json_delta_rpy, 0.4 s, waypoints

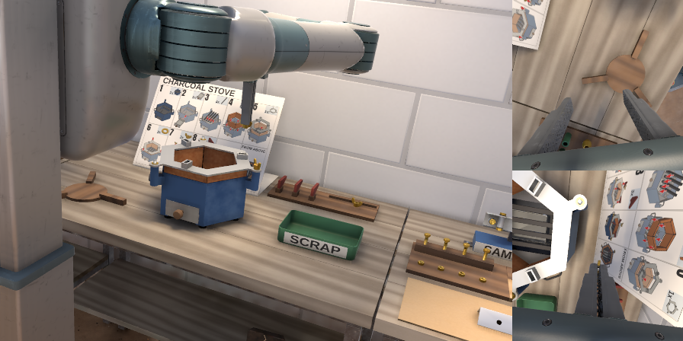R 645 -114 218, 0 0 -100, 100 1 0, 3. L 454 260 187, 0 0 -100, -87 -50 0, 82. Base. Camera -647 -620 589, 88 31 -35, 37 -92 11

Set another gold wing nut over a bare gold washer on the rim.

{"right": {"position": {"x": -49.5, "y": 105.2, "z": 23.9}, "rotation": {"roll": 0.0, "pitch": 0.1, "yaw": -0.5}, "grip": 0.00}, "left": {"position": {"x": -0.2, "y": 0.7, "z": -0.2}}, "base": {"forward": -0.1, "left": 0.0, "turn_left": 0.0}}
